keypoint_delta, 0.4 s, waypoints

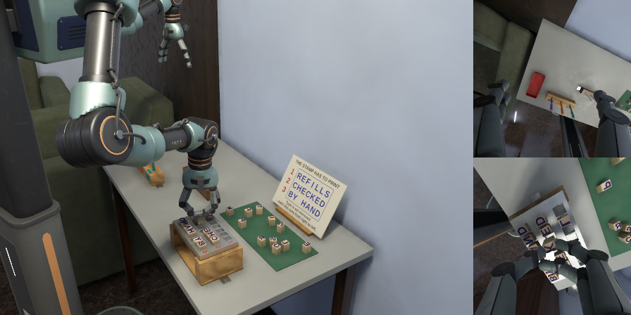R -97 605 884, -3 100 0, 99 3 11, 1, tips 0 -18 146, 12 13 146, -12 -12 128. L -242 358 1581, 0 100 0, 78 0 -62, 126, tips 0 75 145, 12 -74 147, -12 -74 147. Base. Camera 733, 0 44 90, 100 1 0

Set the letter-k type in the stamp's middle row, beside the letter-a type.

R501517500504501499495501498t500507498i500493497m500500501 L501500500 B500500500
